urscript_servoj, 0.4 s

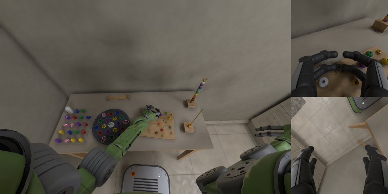R joints 63 5 76 28 125 141 3, 300 -634 219, 0 0 -100, 51 86 0, 126, tips 18 -74 147, 18 74 147, -18 74 147, -18 -74 147. L joints -27 -33 83 11 4 -4 87, 549 -40 29, 76 -38 -53, -45 -89 0, 9, tips 18 14 129, 18 -11 128, -18 -15 130, -18 14 130. Torso joints 776. Base. Camera 105 2 813, 58 4 -81, 6 -100 0
servoj([1.1046, 0.0890, 1.3300, 0.4909, 2.1881, 2.4580, 0.0522]) # right
rq_move(0) # right
set_thumb([0.018, -0.074, 0.147]) # right
set_index([0.018, 0.074, 0.147]) # right
set_middle([-0.018, 0.074, 0.147]) # right
set_ring([-0.018, -0.074, 0.147]) # right
servoj([-0.4650, -0.5756, 1.4503, 0.2003, 0.0764, -0.0735, 1.5249]) # left
rq_move(236) # left
set_thumb([0.018, 0.014, 0.129]) # left
set_index([0.018, -0.011, 0.128]) # left
set_middle([-0.018, -0.015, 0.130]) # left
set_ring([-0.018, 0.014, 0.130]) # left
set_torso([0.776])
set_base([0.000, 0.000, 0.0000])

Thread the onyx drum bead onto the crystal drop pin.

servoj([1.1052, 0.0883, 1.3331, 0.4898, 2.1867, 2.4602, 0.0500]) # right
servoj([-0.4717, -0.6721, 1.5065, 0.3367, 0.0332, -0.1841, 1.6268]) # left
rq_move(237) # left
set_thumb([0.018, 0.014, 0.130]) # left
set_index([0.018, -0.012, 0.130]) # left
set_middle([-0.018, -0.012, 0.129]) # left
set_ring([-0.018, 0.012, 0.129]) # left
